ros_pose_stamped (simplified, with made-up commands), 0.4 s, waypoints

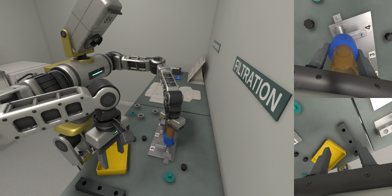R 351 -290 243, 0 0 -100, -25 -97 0, 55. L 486 -11 119, 0 0 -100, -86 50 0, 57. Base. Camera 534 -532 594, -27 84 -46, 95 31 1
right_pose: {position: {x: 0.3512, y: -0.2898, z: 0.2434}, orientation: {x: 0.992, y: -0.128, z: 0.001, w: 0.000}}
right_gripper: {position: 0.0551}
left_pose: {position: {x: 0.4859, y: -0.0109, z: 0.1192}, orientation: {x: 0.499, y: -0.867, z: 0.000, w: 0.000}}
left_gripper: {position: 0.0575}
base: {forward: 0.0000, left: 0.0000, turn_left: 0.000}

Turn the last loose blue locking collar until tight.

right_pose: {position: {x: 0.3508, y: -0.2898, z: 0.2433}, orientation: {x: 0.992, y: -0.128, z: 0.001, w: 0.000}}
left_pose: {position: {x: 0.4852, y: -0.0098, z: 0.1190}, orientation: {x: 0.026, y: -1.000, z: -0.001, w: 0.000}}
left_gripper: {position: 0.0516}
